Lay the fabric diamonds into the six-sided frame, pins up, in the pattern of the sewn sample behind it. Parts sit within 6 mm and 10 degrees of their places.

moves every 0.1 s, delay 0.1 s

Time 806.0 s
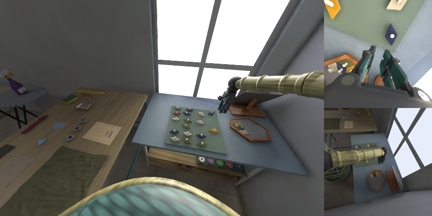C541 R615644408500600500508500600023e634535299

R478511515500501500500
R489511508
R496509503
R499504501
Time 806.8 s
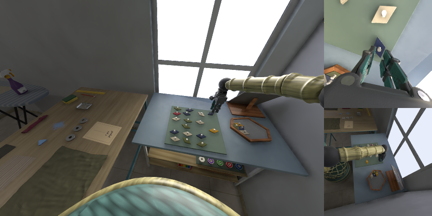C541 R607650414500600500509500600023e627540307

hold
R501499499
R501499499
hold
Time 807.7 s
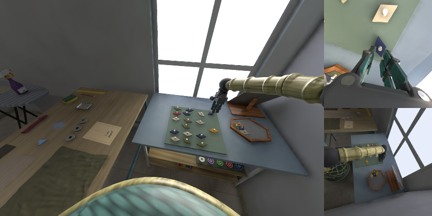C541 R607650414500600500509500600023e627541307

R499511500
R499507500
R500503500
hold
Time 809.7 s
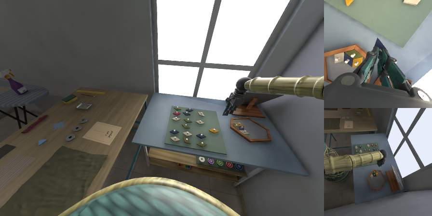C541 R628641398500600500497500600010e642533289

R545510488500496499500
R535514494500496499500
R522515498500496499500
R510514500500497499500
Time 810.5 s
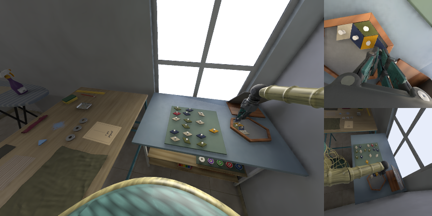C541 R650650393500600500487500599010e650541284

hold
hold
R498499501
R497499502
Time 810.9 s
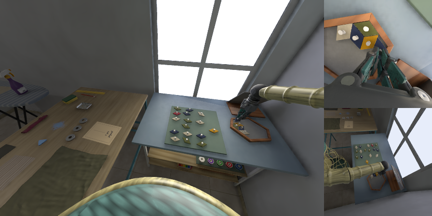C541 R650650393500600500487500599010e650541284

hold
hold
R501500499
hold
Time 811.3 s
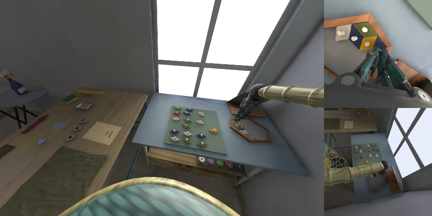C541 R649650394500600500487500599010e650541284

R500501499
R500505499
R500508499500501500500
R500509500
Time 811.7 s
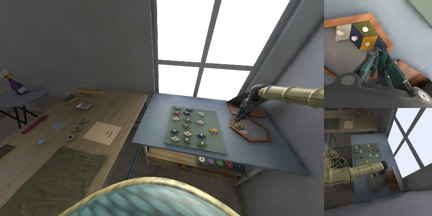C541 R649651393500600500487500599010e650542284

R499508501
R497505501
R497502500
R498501500
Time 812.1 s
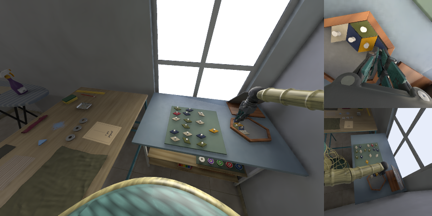C541 R649654393500600500488500599010e650544285

R499500500500500500513
hold
hold
hold
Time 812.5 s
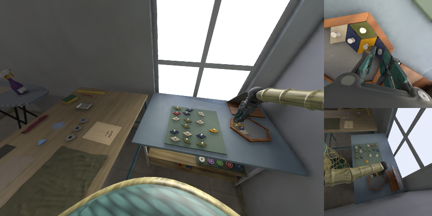C541 R648655393500600500488500599023e650544285

R500497500
R500490500
R495483500
R487477499
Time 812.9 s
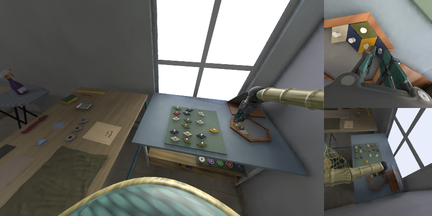C541 R649653393500600500488500599023e650543284

R474478499
R459484498e490480503
R448492498e486480507
R445497498
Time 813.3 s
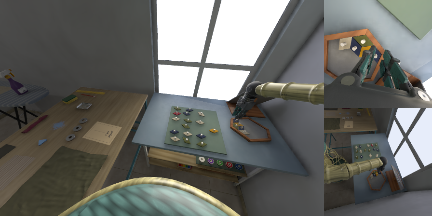C541 R637644393500600500488500599023e647535284

R445499498
R445499498
R445499498
R444500498500499501500e479488515
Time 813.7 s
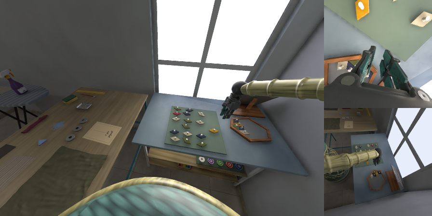C541 R613644392501600500488500599023e640529289

R445501497e478489516
R445501497
R451504498500500500500
R462508499
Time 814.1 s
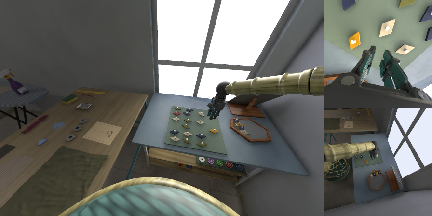C541 R589644391500600500487500599023e631524296

R475511499
R487511499
R494508500
hold
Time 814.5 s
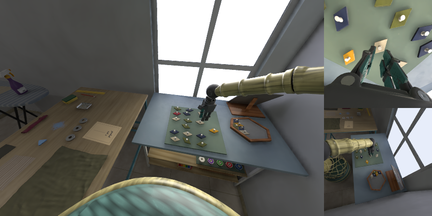C541 R577649390500600500487500599023e625525301

hold
hold
hold
R501500499
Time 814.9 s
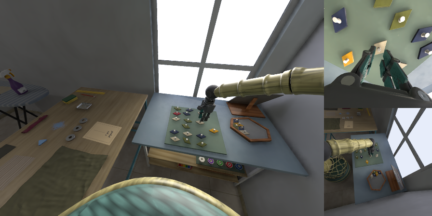C541 R576649391500600500487500599023e625526302

R501501499
R501505500
R501510500
R500512500
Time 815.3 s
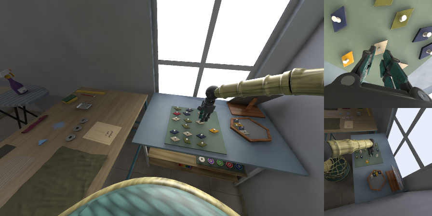C541 R577651390500600500487500599023e626526302

R500511500
R500507499
R500504499
hold
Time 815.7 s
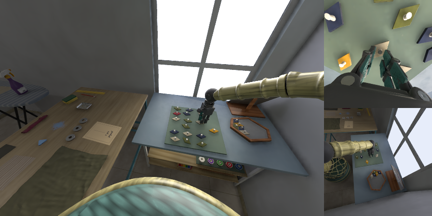C541 R577655390500600500487500599023e626529303

hold
R500500500500500500477
hold
hold
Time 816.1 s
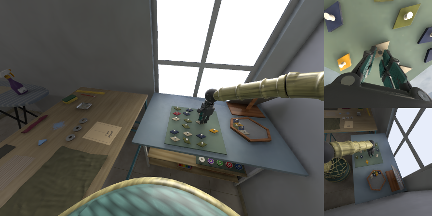C541 R577656390500600500487500599011e626529303

hold
R499499500
R499494500e498494499
R500487500e498491497
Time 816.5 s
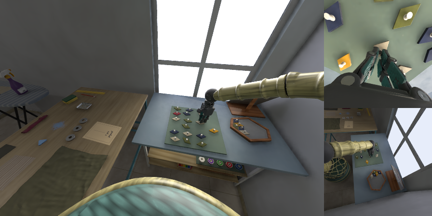C541 R577655390500600500487500599010e626529303

R504479498e503488491
R511473495500501500500e508486486
R524474490500502500500e515485479
R536479485500503500500e522488473
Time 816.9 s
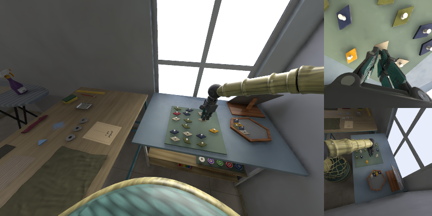C541 R581645389500600500488500599010e627524299

R543488482499503500500e526494471
R546495481499502500500e526498472
R546500480499502500500e525500472
R547499480500503500500e524500471
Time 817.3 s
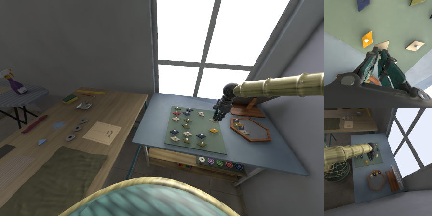C541 R600641381500600500492500600010e637520287

R547499480500503500500
R546500480500502500500
R547501480500502499500
R547500481500503499500
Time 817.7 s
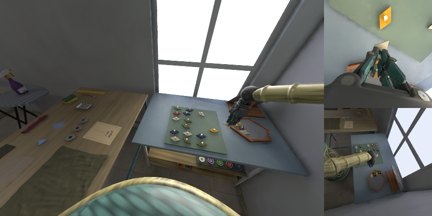C541 R621641371499600500496500600010e648521273

R546500481499503500500e517503474
R546501480499502500500
R546504481500503499500
R544508481500503499500
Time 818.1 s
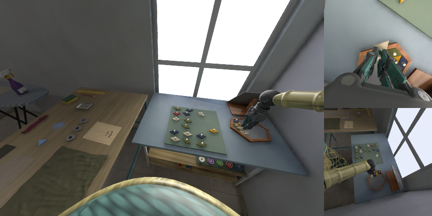C541 R642642363499600500500500600010e657524260

R534513485500502499500
R522516490500502500500
R511515496
R504511498500501499500
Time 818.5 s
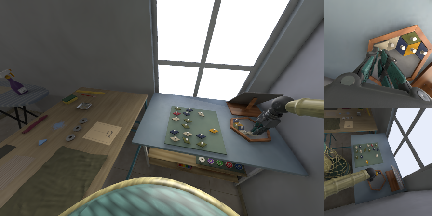C541 R655648357499600500504500600010e662529253

R501506499
hold
hold
R499503501
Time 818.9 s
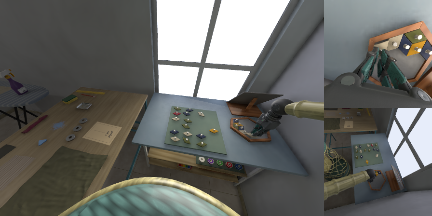C541 R656650356500600500504500600010e663530253

R499507502
R499509502
R499508501
R498506500
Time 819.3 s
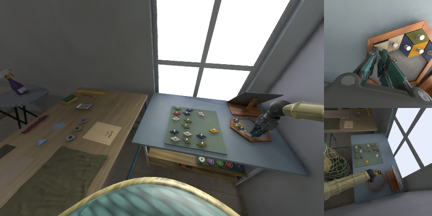C541 R656653357500600500504500600010e663531255

R497504499
hold
R499501499500500500513
hold
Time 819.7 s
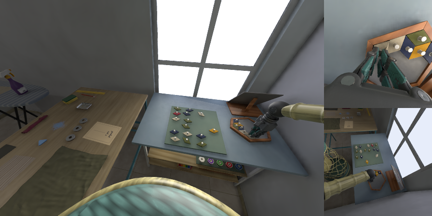C541 R655654357500600500504500600010e663532255

hold
hold
hold
R500493500
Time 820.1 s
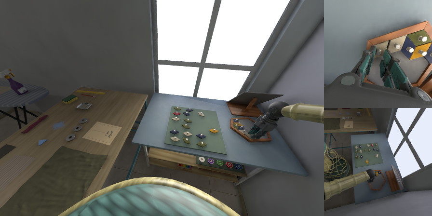C541 R655655357500600500504500600023e663532255

R498486500500499500500e497491498
R491479499500495500500
R482476499500491500500
R468481497500487500500
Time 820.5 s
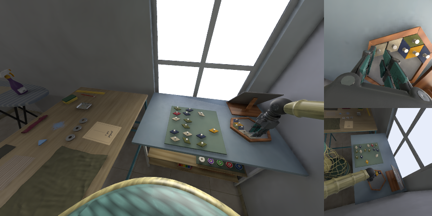C541 R653648357500600500499500600023e662529254

R456489495499485500500
R450495494499484500500
R448498494500484500500
R449499494500484500500
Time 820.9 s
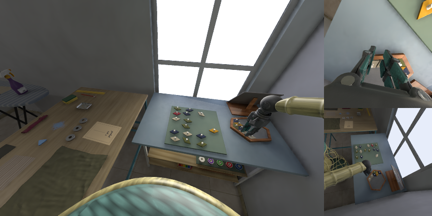C541 R633644354500600500476500597023e660524254

R449499494500484500500
R449500494500484501500e488491516
R449500494500484501500e487492517
R448500494500484500500
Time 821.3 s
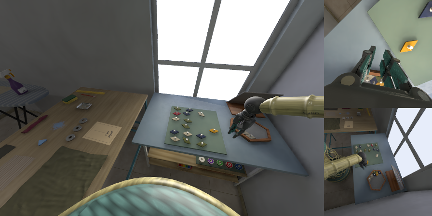C541 R611644352500600500453500588023e655520260

R449500494500484500500
R449499494499484501500
R449500493499485501500
R448502493500485501500
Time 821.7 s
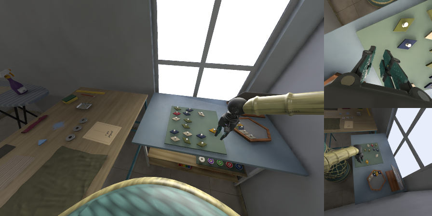C541 R588643349501600500433501574023e649517269

R450504494500484500500
R460507495500485500500
R471511496500487501500
R484512498500491501500
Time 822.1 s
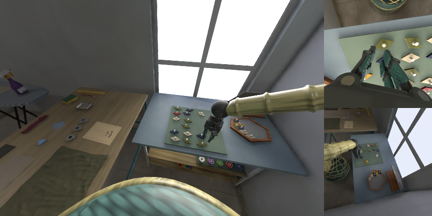C541 R569646347501600500417501556023e641516280

R493510500500495501500
R497505500
hold
R500500500
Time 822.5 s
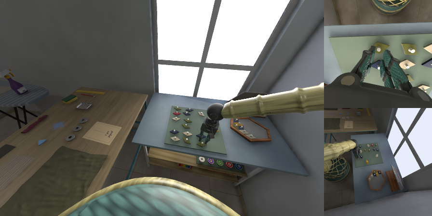C541 R565649346500600500414500551023e639519284

hold
R500500500
hold
R501500499
hold
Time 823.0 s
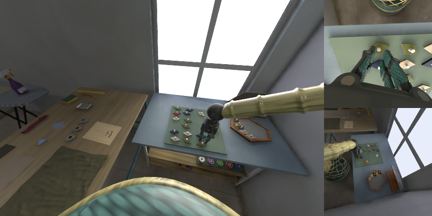C541 R565650346500600500414500551023e639519284

hold
hold
R500504500
R501510500
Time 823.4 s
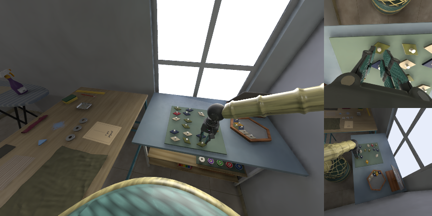C541 R566650346500600500414500551023e639519284

R500512500
R500511501
R500507500
R500504500
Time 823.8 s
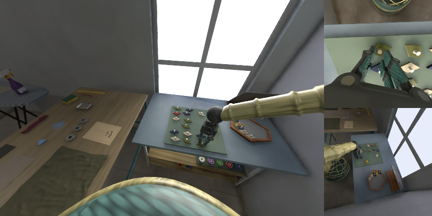C541 R566655346500600500414500551023e639522286

hold
hold
R499499500500500500477
hold
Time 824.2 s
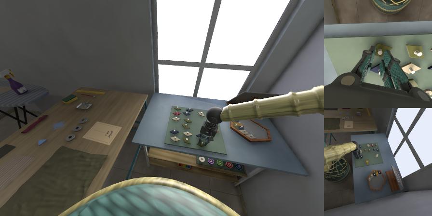C541 R566655346500600500414500551022e639522287

hold
R500500500
R500499500
R500494500e498493498
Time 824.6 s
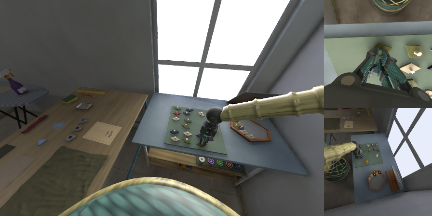C541 R566655346500600500414500551010e639522287

R500488500e499490495
R504480501500505500500
R511475502500511500500
R523475505500515500500
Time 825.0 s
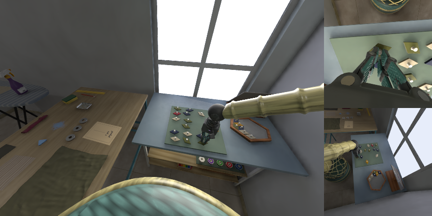C541 R567649347500600500417500555010e639519284

R534480509500517500500
R541487511500518500500
R543494512499518500500
R544498512499518499500
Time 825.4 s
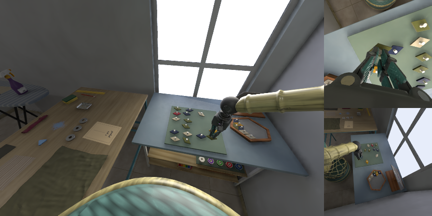C541 R583641351499600500434499575010e645516274

R544500511500518499500
R544500511501518499500
R544500511500518499500
R543500511500518500500
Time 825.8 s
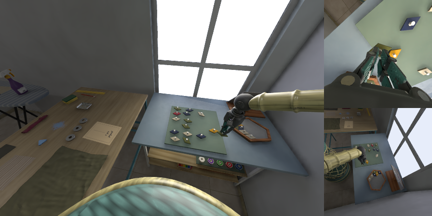C541 R603641355500600500457500590010e650518267

R543500511500518500500e506502492
R543500511500518499500e504502494
R543499511500518499500e505504495
R542500511500518499500
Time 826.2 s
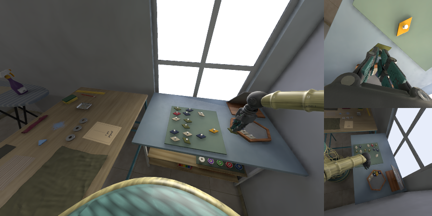C541 R622641360499600499484500599010e654520263

R542500512500518499500
R542501511500518499500
R542502510500518500500
R541505510501518500500
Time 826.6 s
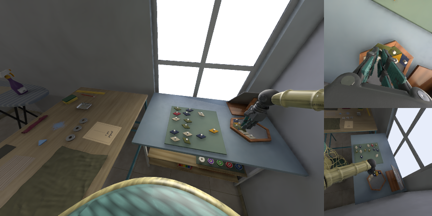C541 R641641365500600499512501599010e656523262

R539509510501517499500
R529513508500516499500
R518516505500515499500
R508514502500510499500
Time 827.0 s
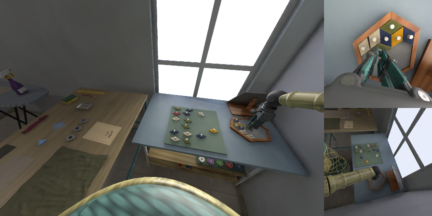C541 R656646369499600500538501593010e657528263

R502510500500505500500
R500504500500503500500e498500503
Re498497501
R499499500
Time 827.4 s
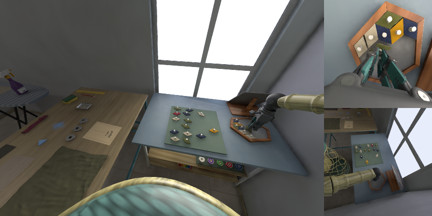C541 R658650369500600500545501589010e657530266

hold
hold
hold
hold
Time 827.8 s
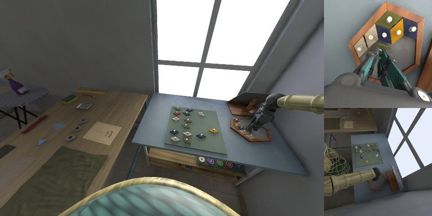C541 R658650369500600499545501589010e657530266

R499499501
hold
R499500500
hold
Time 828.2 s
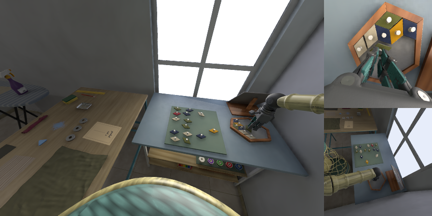C541 R658650369500600499545501589010e657530266

hold
R499503500
R499507501500499500500
R499509501
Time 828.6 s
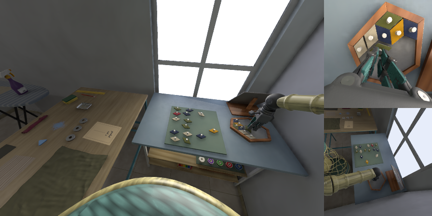C541 R657651369500600499545501589010e657530266

R499509500
R498507498
R496503498
R497501498
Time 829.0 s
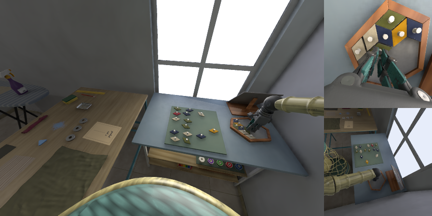C541 R657655369500600500544501590010e657532267

R499500499500500500513
hold
hold
R499500500
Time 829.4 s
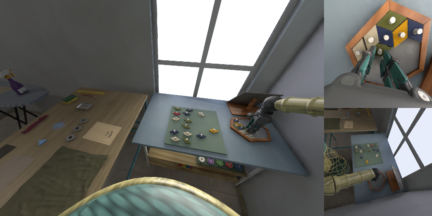C541 R657655369500600500544500590023e657532267

R499499500
R499493500
R498486501
R491479502500496500500
